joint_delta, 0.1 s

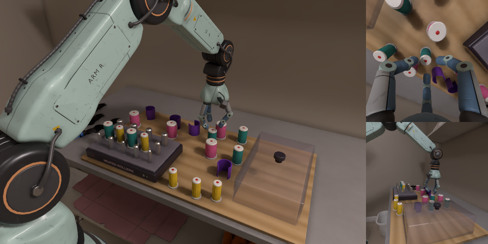R joints 19 40 79 3 54 -111, 545 -189 106, 0 0 -100, -2 100 0, 42, tips 0 -29 146, 26 15 146, -25 14 146. Torso joints 277. Base. Camera -234 -344 578, 81 27 -51, 32 -95 0

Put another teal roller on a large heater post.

R502505496499495499501t500500500i500500500m500500500 B500500500
